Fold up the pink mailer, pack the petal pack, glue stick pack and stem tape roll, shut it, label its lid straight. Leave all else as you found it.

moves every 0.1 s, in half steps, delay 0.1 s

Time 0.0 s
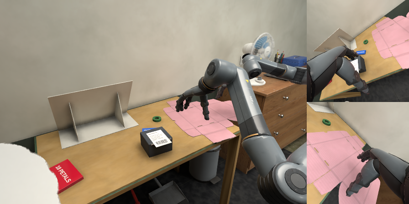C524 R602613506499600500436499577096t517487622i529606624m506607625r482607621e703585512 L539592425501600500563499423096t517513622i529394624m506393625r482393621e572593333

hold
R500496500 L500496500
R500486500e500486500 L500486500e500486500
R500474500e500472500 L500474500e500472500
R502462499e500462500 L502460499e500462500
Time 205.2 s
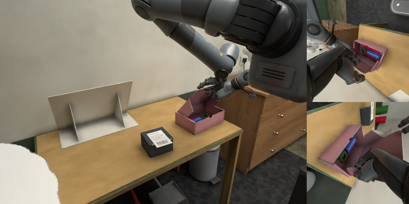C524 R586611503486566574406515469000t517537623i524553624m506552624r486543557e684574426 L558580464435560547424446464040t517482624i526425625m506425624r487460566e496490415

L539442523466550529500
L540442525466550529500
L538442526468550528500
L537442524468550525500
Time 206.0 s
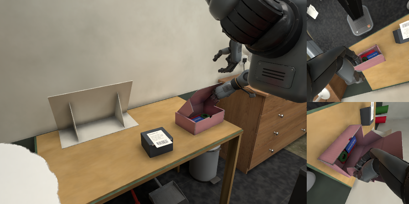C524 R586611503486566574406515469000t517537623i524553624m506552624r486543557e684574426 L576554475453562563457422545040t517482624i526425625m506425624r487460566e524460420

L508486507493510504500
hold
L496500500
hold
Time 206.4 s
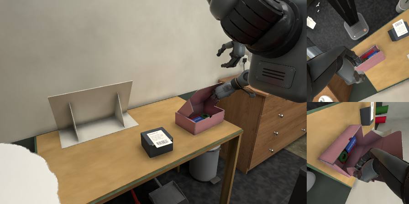C524 R586611503486566573406515468000t517537623i524553624m506552624r486543557e684574426 L579550476456564563463423552040t517482624i526425625m506425624r487460566e526460422

Le495506503
Le477528511
Le462552518
L497502499e458566520
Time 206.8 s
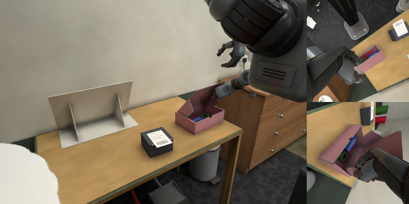C524 R586612503486566573406515468000t517537623i524553624m506552624r486543557e684573426 L579550476456564563463423552040t517482624i526425625m506425624r487460566e522465424

Le463570519
Le466572517
Le472574516
L500502500e476576514
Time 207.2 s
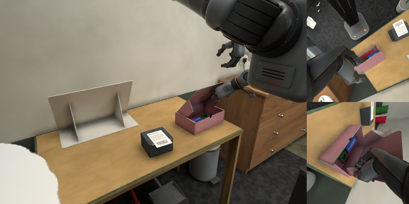C524 R586611503486566573406515468000t517537623i524553624m506552624r486543557e684573426 L579550476456564563463423552040t517482624i526425625m506425624r487460566e516477427

L497502499e481574511
Le490546506
hold
hold
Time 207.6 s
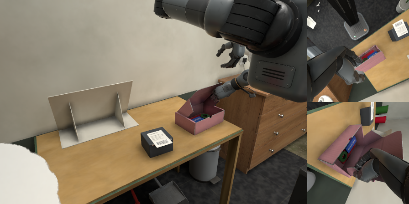C524 R586611503486566573406515468000t517537623i524553624m506552624r486543557e684573426 L579550476456564563463423552040t517482624i526425625m506425624r487460566e512491429

L500508500
L501552502
L499602503
L498626501
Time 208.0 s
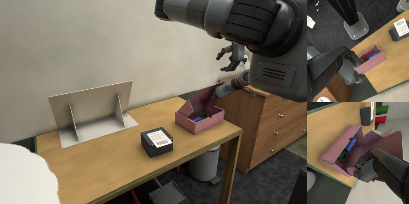C524 R586612503486566574406515468000t517537623i524553624m506552624r486543557e684573426 L579558476456564563463423552040t517482624i526425625m506425624r487460566e512493430

L500620500500500500500
L502576499
L500526500
hold
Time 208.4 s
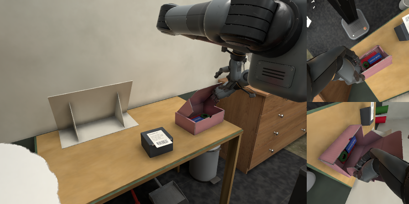C524 R586612503486566573406515468000t517537623i524553624m506552624r486543557e684573426 L579578477455564563463423552040t517482624i526425625m506425624r487460566e515504432

hold
hold
L481502507493502495500t500496500i500503500m500502500
L464506514485502490500t500494500i499505500m500505500
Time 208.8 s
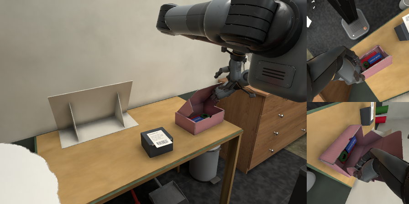C524 R586612503486566573406515468000t517537623i524553624m506552624r486543557e684573426 L579578477456564563463423553040t517482624i526425625m506425624r487460566e514504432

L463512519487502489500t500494500i500505500
L473520521492502493500t500495500i499505500m500505500
L483528522t500498500i500501500m500501500
L488534519t500494498i500503499m500502499r500500499
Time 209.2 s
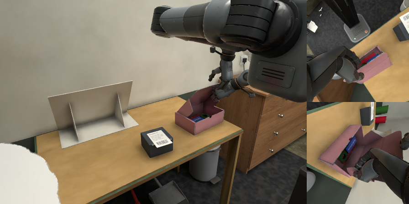C524 R586612503486566573406515468000t517537623i524553624m506552624r486543557e684573426 L572581481461572558459430559027t517475624i526431625m506431624r487460566e509506429

L494524510t500499500i500501500m500501500r500500501
Lt500496499i500503500m500502500r500500499
Lt501494499i500504500m500503500r500500497
L497500499t500502500i500501500m500501500r500500501
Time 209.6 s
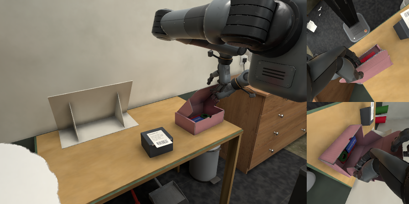C524 R586612503486566573406515468000t517537623i524553624m506552624r486543557e684573426 L571585483461572558460430559021t517471623i525433625m506433624r487460566e510508429

Li500499500r500500502
Li500498500
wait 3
Lt500495500i500504500m500504500
hold
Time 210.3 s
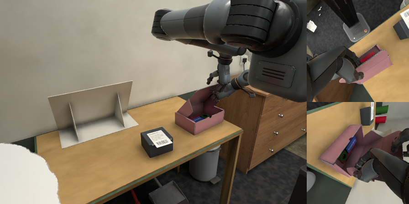C524 R586612503486566573406515468000t517537623i524553624m506552624r486543557e684573426 L571585482461572558460430559024t517474623i525433624m506433624r487460567e510508429

Li500504500m500504500
Lt500497500i500504500m500504500
Lt500497500i500504500m500504500
Lt500497500i500505500m500504500
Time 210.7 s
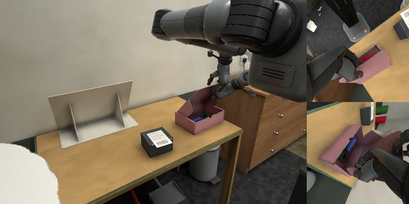C524 R586612503486566573406515468000t517537623i524553624m506552624r486543557e684573426 L571585482461572558460430559014t517468623i525438625m506438624r487460567e510508429

Lt500497500i500505500m500504500
Lt500497500i500505500m500504500
Lt500497500i500502500m500505500
Lt500496500i500499500m500505500
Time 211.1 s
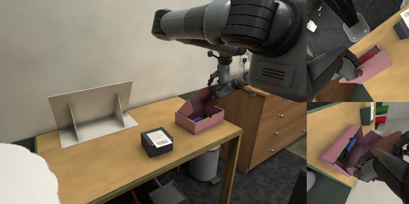C524 R586611503486566574406515468000t517537623i524553624m506552624r486543557e684573426 L571585482461572558460430559005t517465623i524443625m506443624r487460567e510508429

Lt500496500m500499500
Lt500499500i500501500m500501500
Lt501490497i499507498m500507497r500500498
Lt502479491i499513495m500513493r500500497
Lt504471486i499516493m500517491r500500497
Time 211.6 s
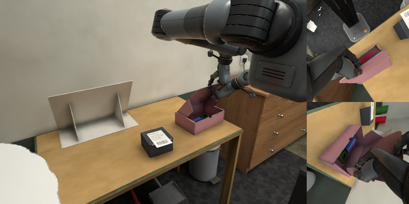C524 R586611503486566574406515468000t517537623i524553624m506552624r486543557e684573426 L571585482461572558460430559000t517461623i524445624m506446625r487460566e510508429

Lt504472486r500500497
Lm500516491r500500497
Lr500500497
Lr500500497
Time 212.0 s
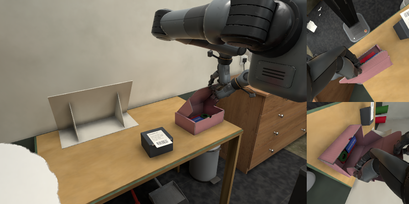C524 R586611503486566574406515468000t517537623i524553624m506552624r486543557e684573426 L571586482461572557460431560000t517460623i524446624m506446625r487460562e510508429

L499500503500500500500
Lr500499497
hold
R500502500t502506498i500498499m500499500
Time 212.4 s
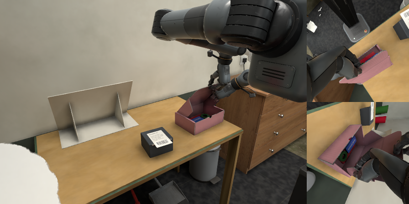C524 R586611503486566574406515468000t517537623i524553624m506552624r486543557e684573426 L571586482461572557460431560000t517460623i524446624m506446624r487459559e510508429

Rt501500500i500499500m500499500 Lr500499499
R502500499t500499500i500501500m500501500
Rt500499500i500502500m500502500
R514484487t500499500i500503500m500503500
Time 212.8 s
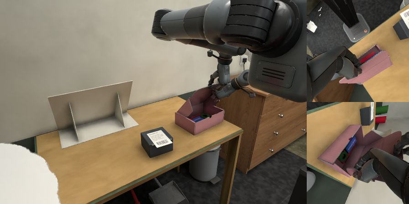C524 R586611503486566574406515468002t516534624i524553624m506552624r486543557e685573426 L571585483461572557460431560000t517460623i524446624m506446624r487458557e510508429

R537460472t500499499i500504500m500504500
R557448471t501493499i501510500m500511500r500499504
R567454488t501493500r500498506
R566466501t500496500r500498507 L502502499
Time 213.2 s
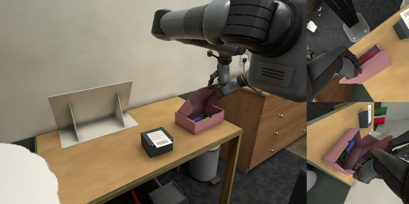C524 R593605499486566574406515469011t516531623i525559624m506558624r486543557e691570422 L571585483461572558460431560000t517460623i524446624m506446624r487458557e510508429

R552476506t500500501r500499505
R548472527494500497500r500499504
R553456564485498490500
R554456596473496481500t500501500
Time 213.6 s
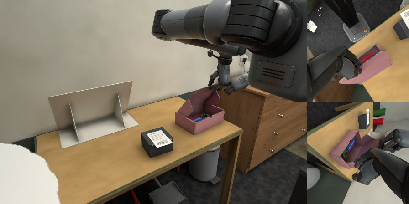C524 R606598500487568572407515468021t517528624i525565624m506565624r487541565e700564420 L571585482461572558460431560000t516460623i524446624m506446624r487458557e510508429

R547472616460496475500
R518484614452496470500
R474490594449496467500e398472659
R439494575449494467500e365468646
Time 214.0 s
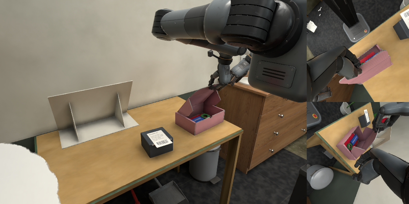C524 R614592524499589547412521458020t517528624i525565624m506565624r487540566e689556457 L571585483461572557460431560000t516460623i524446624m506446624r487458557e510508429

R404496549451494471500e346460625
R379496527459496473500e339452596
R369496509469496479500e342452567
R382494504478498485500
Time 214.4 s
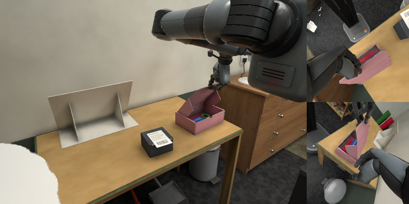C524 R597592531515598516417521448020t517528624i525565624m506565624r487540566e664549475 L571585483461572557460431560000t516460623i524446624m506446624r487458557e510508429

R431496501489500493500
R478500499
hold
Lt505472486m500516491r500499499
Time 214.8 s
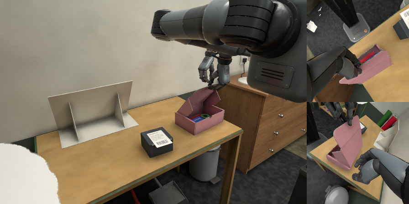C524 R580591531522597505420521444020t517528624i525565624m506565624r487540566e644542481 L571585483461572558460431560000t516460623i524446624m506446624r487458557e510508429

hold
R498500501
hold
R499500503
